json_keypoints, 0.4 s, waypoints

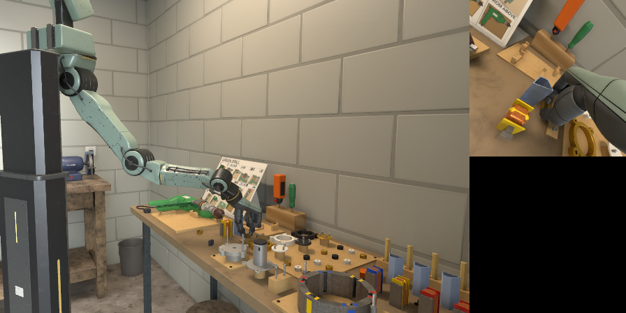R 328 -644 14, 2 -2 -100, 85 -53 3, 2, tips 20 40 148, 21 71 150, 8 52 85, -13 48 75. Base. Camera -816 -1155 431, 89 44 -9, 45 -89 1
{"arm": {"points": [325.2, -642.0, 133.8, 318.8, -638.3, 13.5, 337.7, -650.2, 14.2], "thumb": [19.5, 40.1, 147.9], "index": [21.3, 71.1, 149.8], "middle": [8.0, 52.1, 85.0], "ring": [-13.3, 48.5, 75.2]}, "base": [0.0, 0.0, 0.000]}

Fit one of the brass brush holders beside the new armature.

{"arm": {"points": [325.2, -642.1, 135.8, 319.8, -639.0, 15.5, 336.7, -649.7, 16.1], "thumb": [20.4, 49.2, 145.5], "index": [23.3, 61.0, 146.7], "middle": [8.0, 52.1, 79.6], "ring": [-13.3, 49.0, 71.2]}}
